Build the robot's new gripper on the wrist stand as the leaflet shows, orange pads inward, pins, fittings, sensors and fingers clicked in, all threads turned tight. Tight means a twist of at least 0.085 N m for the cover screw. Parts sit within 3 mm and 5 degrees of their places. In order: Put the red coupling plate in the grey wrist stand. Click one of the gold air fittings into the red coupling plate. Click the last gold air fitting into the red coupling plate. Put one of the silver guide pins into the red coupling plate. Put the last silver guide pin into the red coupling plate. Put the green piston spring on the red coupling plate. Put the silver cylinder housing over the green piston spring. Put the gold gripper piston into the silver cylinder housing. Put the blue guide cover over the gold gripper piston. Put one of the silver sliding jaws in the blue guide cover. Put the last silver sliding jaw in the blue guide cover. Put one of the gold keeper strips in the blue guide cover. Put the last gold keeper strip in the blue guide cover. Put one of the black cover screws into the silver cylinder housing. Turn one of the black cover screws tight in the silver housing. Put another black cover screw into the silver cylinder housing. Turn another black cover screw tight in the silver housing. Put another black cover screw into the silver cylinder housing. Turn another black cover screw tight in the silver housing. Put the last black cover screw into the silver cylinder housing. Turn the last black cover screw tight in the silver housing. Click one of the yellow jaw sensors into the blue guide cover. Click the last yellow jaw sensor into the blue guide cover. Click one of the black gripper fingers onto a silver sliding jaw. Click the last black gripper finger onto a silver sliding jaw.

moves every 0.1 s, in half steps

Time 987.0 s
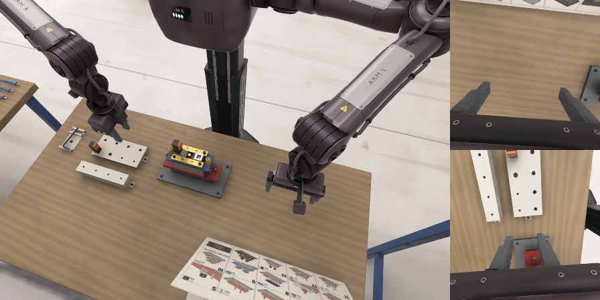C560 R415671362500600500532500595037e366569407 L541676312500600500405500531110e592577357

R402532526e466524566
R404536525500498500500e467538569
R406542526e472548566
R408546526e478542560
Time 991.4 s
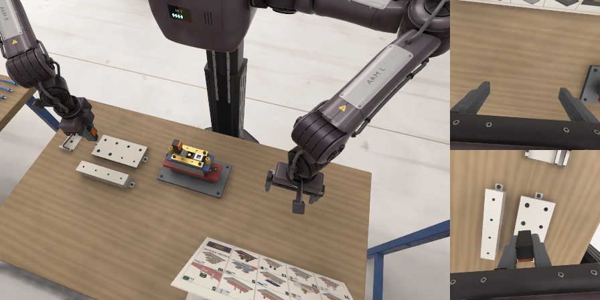C560 R388680368500600499496501600021e356583429 L541676312500600500405500531110e592577357

R573438484502434501500
R575448484502434501500
R573454484500434500500e521464442
R573458484501434498500e525452441
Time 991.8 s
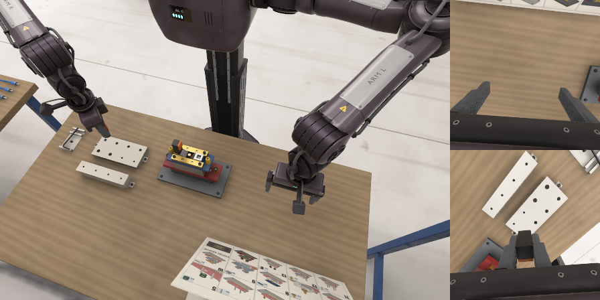C560 R405669363500600500447500585021e359577418 L541675312500600500405500531110e592577357

R573462484501434498500e530458441
R573466484500434500500e539452438
R573468484500434500500e543454440
R571470483500434500500e543468444
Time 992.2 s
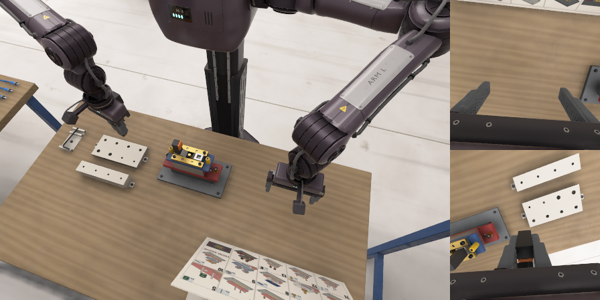C560 R421662359499600500412499547021e368566405 L541676312500600500405500531110e592577357

R571474483499434497500e546476447
R571478483499434497500
R571480483500434500500
R572482485500436500500
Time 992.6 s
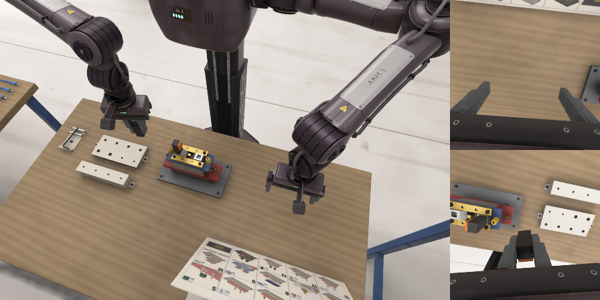C560 R436657356500600500400500504021e378561394 L541676312500600500405500531110e592577357

R573484484501436498500
R570486485501434498500
R570490485498434499500
R570496485498434499500e566484464
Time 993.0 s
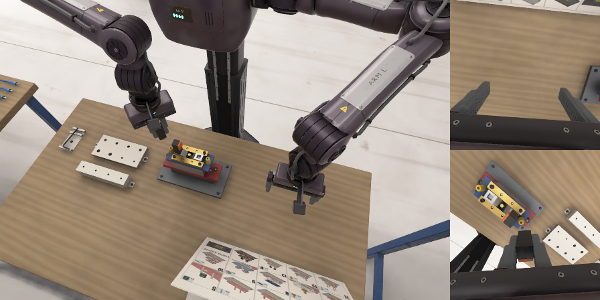C560 R452655352500600500411500454021e391558384 L541676312500600500405500531110e592577357

R570500485500434500500e571486466
R570506485500434500500e571494468
R571518483499434497500e567512466
R566532485499438497500e566522468
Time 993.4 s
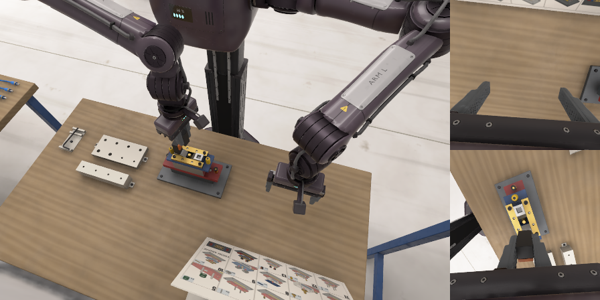C560 R470658347500600500450500413021e407556377 L541676312500600500405500531110e592577357

R547546490500454500500
R527554496500470500500
R513544499498486499500
R501528503
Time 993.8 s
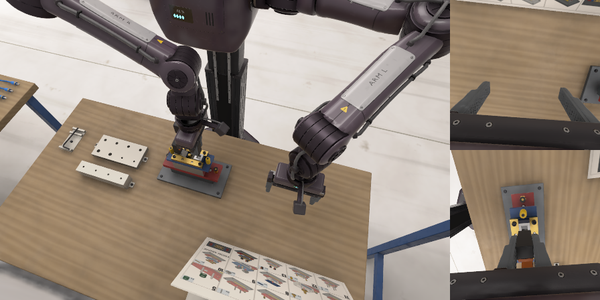C560 R476668346499600500468500405021e416562372 L541676312500600500405500531110e592577357

R499512504
hold
hold
R499498504
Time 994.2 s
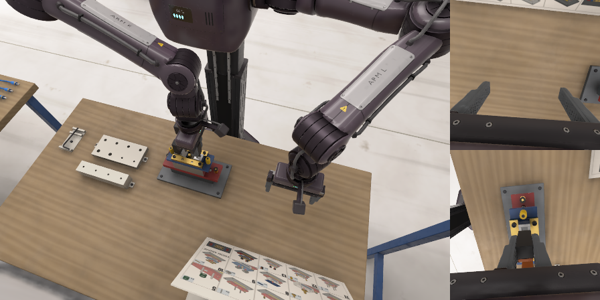C560 R476669346500600500468500405021e417563372 L541676312500600500405500531110e592577357

hold
hold
R497498503
hold
R497498503
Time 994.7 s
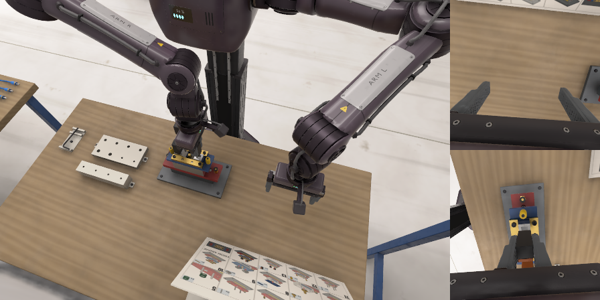C560 R476669346500600500468500405021e416563372 L541676312500600500405500531110e592577357

hold
hold
R500506504
R502512505
R500512504
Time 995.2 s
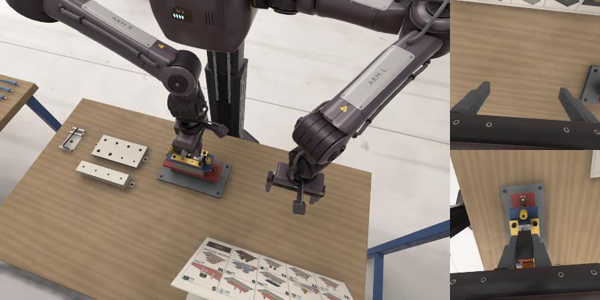C560 R476671346500600500468500405021e417564372 L541676312500600500405500531110e592577357

R499510502
R499510502
R499508504
hold
